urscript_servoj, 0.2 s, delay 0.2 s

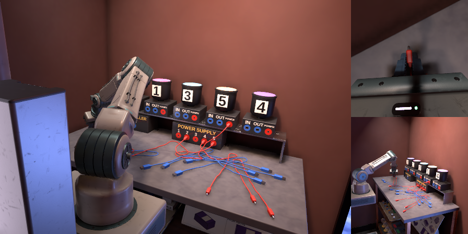R joints -15 63 44 78 -51 22 6, 581 514 19, 23 53 -82, 91 -40 0, 12. Torso joints 511. Base. Camera -385 -375 502, 88 37 -30, 41 -91 6
servoj([-0.2656, 1.1006, 0.7656, 1.3693, -0.8949, 0.3867, 0.1055])
rq_move(228)
set_torso([0.511])
set_base([0.000, 0.000, 0.0000])

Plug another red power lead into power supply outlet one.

servoj([-0.1758, 0.8903, 0.7125, 1.5862, -0.8487, 0.3214, 0.2368])
rq_move(255)
set_base([0.000, 0.000, -0.0007])
